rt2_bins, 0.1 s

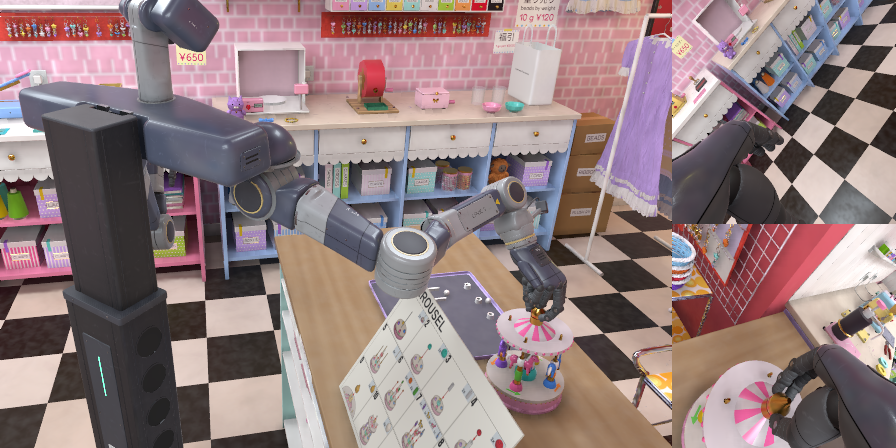R 341 -685 201, 0 0 -100, -33 -94 0, 17, tips 13 30 124, 24 63 125, 6 62 125, -10 40 57, -21 40 52. L 411 368 218, 0 0 -100, -92 -39 1, 96, tips 15 12 123, 21 -106 124, 4 -106 125, -13 -107 122, -28 -104 102. Base. Camera -703 -842 858, 77 47 -44, 53 -85 3

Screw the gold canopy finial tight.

0 128 128 128 128 128 115 251 129 129 127 128 127 128 128 127 127 128 129 127 128 128 128 128 128 128 128 128 128 0 128 128 128 128 128 128 128 128 128 128 128 128 128 128 128 128 128 128
